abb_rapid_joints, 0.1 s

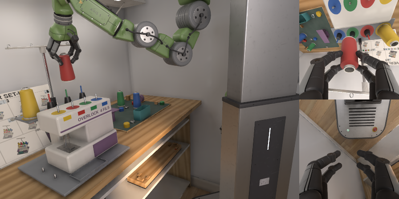R joints -28 -47 42 74 23 -81 -39, 228 -118 650, 0 0 -100, 0 100 0, 40, tips 18 -28 146, 18 28 147, -18 28 147, -18 -28 147. L joints 100 29 78 18 94 -152 -77, 103 743 1198, 44 21 -88, -54 84 -7, 30, tips 19 23 146, 18 -23 146, -18 -19 144, -18 20 145. Torso joints 744. Base. Camera -758 586 1236, 94 -20 -27, -22 -97 -7
T_ROB_R: MoveAbsJ [-27.9,-47.3,42.1,73.8,23.2,-81.1,-39.0], vmax, fine, tool0;
T_ROB_R: g_MoveTo 39.8;
T_ROB_R: Set_thumb [18.4,-28.2,146.2];
T_ROB_R: Set_index [18.4,27.6,146.6];
T_ROB_R: Set_middle [-18.4,27.6,146.6];
T_ROB_R: Set_ring [-18.4,-27.6,146.6];
T_ROB_L: MoveAbsJ [99.8,29.3,78.4,18.4,93.9,-151.8,-77.4], vmax, fine, tool0;
T_ROB_L: g_MoveTo 29.8;
T_ROB_L: Set_thumb [19.4,22.7,145.5];
T_ROB_L: Set_index [18.4,-23.1,145.8];
T_ROB_L: Set_middle [-18.4,-18.9,144.5];
T_ROB_L: Set_ring [-18.4,20.1,144.8];
Set_torso [744.3];
Set_base [0.0,0.0,0.0];

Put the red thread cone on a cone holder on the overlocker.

T_ROB_R: MoveAbsJ [-28.0,-47.2,42.1,73.8,23.1,-81.1,-38.9], vmax, fine, tool0;
T_ROB_R: g_MoveTo 39.9;
T_ROB_R: Set_index [18.4,27.9,146.6];
T_ROB_R: Set_middle [-18.4,27.9,146.6];
T_ROB_R: Set_ring [-18.4,-27.9,146.6];
T_ROB_L: MoveAbsJ [98.0,42.2,60.8,21.6,80.4,-146.0,-78.9], vmax, fine, tool0;
T_ROB_L: g_MoveTo 14.9;
T_ROB_L: Set_thumb [18.8,9.1,140.7];
T_ROB_L: Set_index [18.4,-2.3,138.0];
T_ROB_L: Set_middle [-18.4,-5.2,139.7];
T_ROB_L: Set_ring [-18.4,6.1,139.8];
Set_base [0.0,-0.1,0.0];
